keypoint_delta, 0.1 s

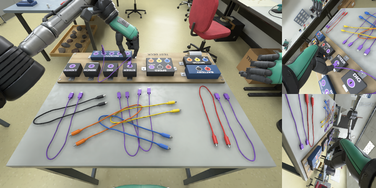R 345 267 313, -21 56 80, -97 0 -26, 12, tips 15 27 124, 15 66 125, 7 43 74, -10 40 66, -21 39 60. L -50 299 459, 0 100 0, -98 0 22, 12, tips 15 -28 125, 15 -66 125, 6 -44 74, -10 -40 66, -21 -39 59. Base. Head 0 40. Camera 399, 0 77 64, 100 0 0

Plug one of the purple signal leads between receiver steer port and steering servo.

R500500500t500500500i500500500m499500500r500499500l500500500 L497504493506500498495500501t501494499i501504499m500500500r500500500l500500500 B500500500 E501500
